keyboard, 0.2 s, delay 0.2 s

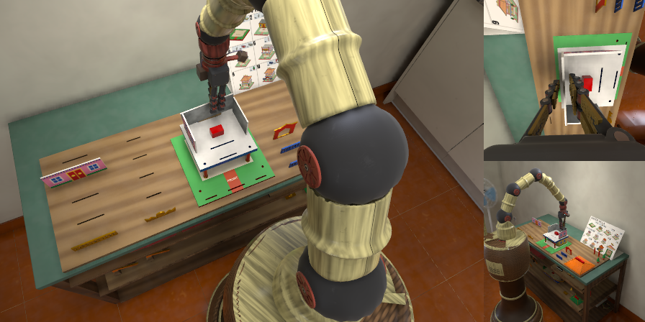R -38 805 633, -1 100 -2, 42 -2 -91, 22. Base. Camera 984, 5 88 47, 100 -6 0

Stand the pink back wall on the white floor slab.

-
